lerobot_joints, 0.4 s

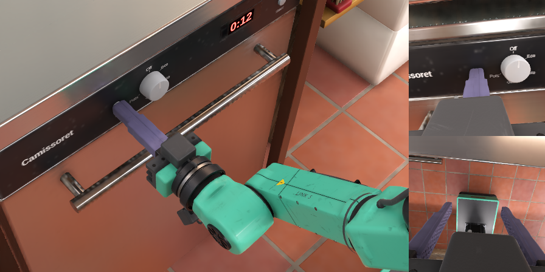R joints 111 7 -97 56 -70 98 -130, 464 37 981, 0 0 -100, 0 -100 0, 80. L joints 28 77 -71 84 92 43 -9, 555 489 802, 100 -1 0, -1 -100 0, 0. Torso joints 652. Camera 99 801 1492, 41 -43 -81, -68 -73 4
{"right_j1.pos": 111.0, "right_j2.pos": 6.6, "right_j3.pos": -96.7, "right_j4.pos": 56.5, "right_j5.pos": -70.3, "right_j6.pos": 98.1, "right_j7.pos": -130.0, "right_grip.pos": 100, "left_j1.pos": 28.0, "left_j2.pos": 77.2, "left_j3.pos": -70.5, "left_j4.pos": 84.1, "left_j5.pos": 91.6, "left_j6.pos": 43.0, "left_j7.pos": -8.6, "left_grip.pos": 0, "t1.pos": 651.8}

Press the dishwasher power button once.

{"right_j1.pos": 111.1, "right_j2.pos": 6.7, "right_j3.pos": -96.7, "right_j4.pos": 56.6, "right_j5.pos": -70.3, "right_j6.pos": 98.0, "right_j7.pos": -129.9, "right_grip.pos": 100, "left_j1.pos": 25.8, "left_j2.pos": 80.2, "left_j3.pos": -71.0, "left_j4.pos": 87.8, "left_j5.pos": 93.0, "left_j6.pos": 45.6, "left_j7.pos": -9.4, "left_grip.pos": 35, "t1.pos": 651.8}
